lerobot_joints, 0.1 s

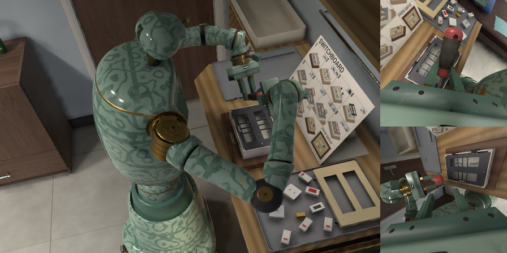R joints 81 49 -50 118 140 -94 91, 421 -98 297, -7 70 -71, 7 -71 -71, 48. L joints 71 35 -55 126 109 -95 -140, 411 20 207, 7 -61 -79, -94 -29 15, 26. Torso joints 267. Base. Camera 85 -1005 1242, 6 67 -74, 97 -21 -11
{"right_j1.pos": 81.3, "right_j2.pos": 48.8, "right_j3.pos": -50.1, "right_j4.pos": 118.2, "right_j5.pos": 140.2, "right_j6.pos": -93.7, "right_j7.pos": 90.9, "right_grip.pos": 43, "left_j1.pos": 70.8, "left_j2.pos": 34.5, "left_j3.pos": -55.2, "left_j4.pos": 126.0, "left_j5.pos": 108.7, "left_j6.pos": -94.7, "left_j7.pos": -140.0, "left_grip.pos": 24, "t1.pos": 267.3, "forward.pos": 0.0, "left.pos": 0.0, "turn_left.pos": 0.0}

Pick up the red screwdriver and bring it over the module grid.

{"right_j1.pos": 81.3, "right_j2.pos": 48.8, "right_j3.pos": -50.1, "right_j4.pos": 118.3, "right_j5.pos": 140.1, "right_j6.pos": -93.7, "right_j7.pos": 90.9, "right_grip.pos": 43, "left_j1.pos": 69.4, "left_j2.pos": 30.2, "left_j3.pos": -53.9, "left_j4.pos": 124.9, "left_j5.pos": 105.8, "left_j6.pos": -93.8, "left_j7.pos": -151.3, "left_grip.pos": 0, "t1.pos": 267.3, "forward.pos": 0.2, "left.pos": -0.2, "turn_left.pos": 0.0}
